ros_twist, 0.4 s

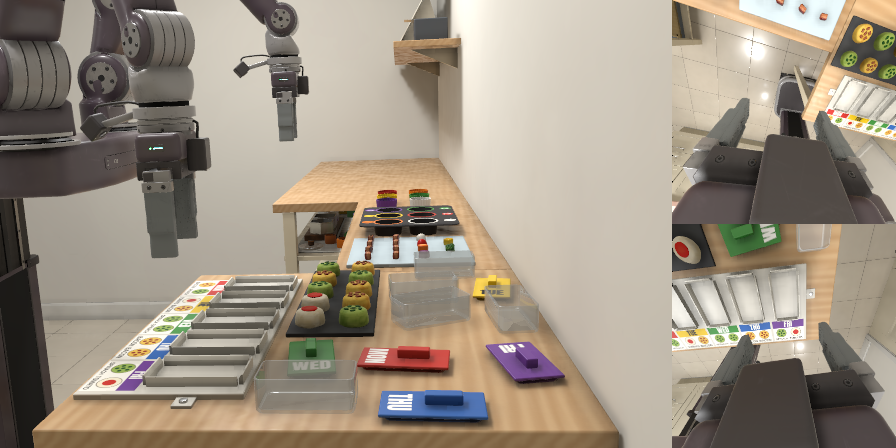R 322 -433 177, 0 0 -100, 0 -100 0, 94. L 414 186 262, 0 0 -100, 0 -100 0, 94. Base. Camera 521 -1214 330, -1 98 -18, 100 0 -4

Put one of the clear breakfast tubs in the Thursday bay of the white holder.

right_twist: {linear: {x: 0.002, y: 0.007, z: 0.003}, angular: {x: -0.01, y: 0.00, z: 0.00}}
right_gripper: {position: 0.094}
left_twist: {linear: {x: 0.002, y: 0.008, z: -0.001}, angular: {x: -0.01, y: 0.00, z: 0.00}}
left_gripper: {position: 0.094}
cmd_vel: {linear: {x: -0.001, y: -0.024}, angular: {z: -0.012}}
